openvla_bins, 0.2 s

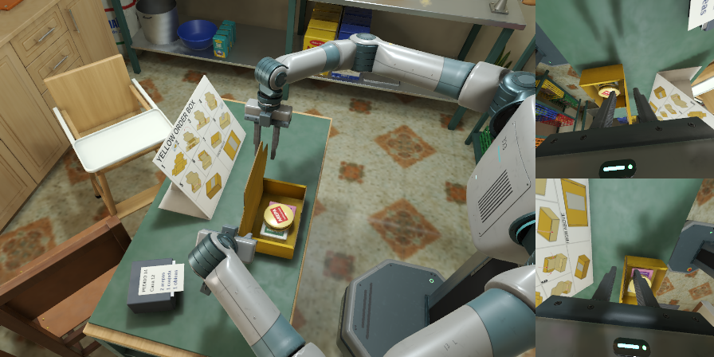R -8 -79 1106, -7 75 65, 97 21 -14, 40. L -74 152 941, 13 1 99, -97 -20 13, 40. Base. Camera 1004, 2 -61 -79

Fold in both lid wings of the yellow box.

128 129 129 128 128 128 79 131 128 142 128 128 126 80 128 128 128
